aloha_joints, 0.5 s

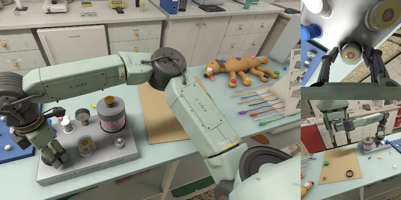R joints -9 110 -88 92 -69 91 151, 511 449 73, 0 0 -100, -76 -65 0, 68. Torso joints 616. Base. Camera 192 255 558, 68 -24 -69, -28 -96 5
[-0.165, 1.927, -1.541, 1.602, -1.212, 1.587, 2.644, 0.57, 0.616, 0.000, 0.000, 0.000]

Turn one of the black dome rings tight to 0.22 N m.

[-0.171, 1.849, -1.469, 1.604, -1.286, 1.661, 1.659, 0.57, 0.616, 0.000, 0.000, 0.000]
